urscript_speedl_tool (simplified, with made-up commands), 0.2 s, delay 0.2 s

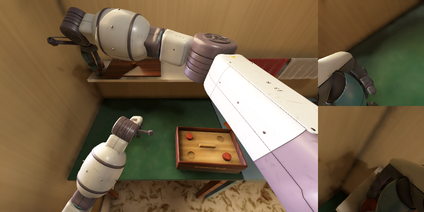R -331 330 590, 0 100 1, -29 -1 96, 26, tips 21 34 153, 30 81 155, 6 80 155. L -118 633 393, -1 100 1, 5 1 -100, 17, tips 21 -39 153, 30 -76 154, 6 -77 154. Base. Head 0 46. Camera 683, 0 72 70, 100 0 0

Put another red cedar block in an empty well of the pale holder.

right: speedl(in_tool([-0.044, -0.061, -0.109, -0.01, 0.00, -0.11]), a=5)
right: rq_move(230)
right: set_thumb([0.000, 0.000, 0.000])
right: set_index([0.000, 0.000, 0.000])
right: set_middle([0.000, 0.000, 0.000])
left: speedl(in_tool([0.000, 0.000, 0.000, 0.00, 0.00, 0.00]), a=5)
left: rq_move(218)
left: set_thumb([0.000, 0.000, 0.000])
left: set_index([0.000, 0.000, 0.000])
left: set_middle([0.000, 0.000, 0.000])
set_base([0.000, 0.000, 0.00])
set_head([0.00, 0.00])
